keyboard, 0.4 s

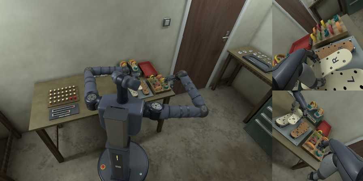R 333 973 1070, 0 100 0, -44 0 90, 82, tips 15 -2 124, 24 95 125, 6 95 125, -10 41 66, -21 39 59. L 26 1076 1212, 0 100 1, -76 1 -65, 56, tips 15 -10 124, 24 -80 125, 6 -83 125, -10 -42 57, -22 -41 52. Base. Camera 1143, 3 70 71, 100 -4 0

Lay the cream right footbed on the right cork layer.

R> x1 L> d72 f11 w9 e13 x15
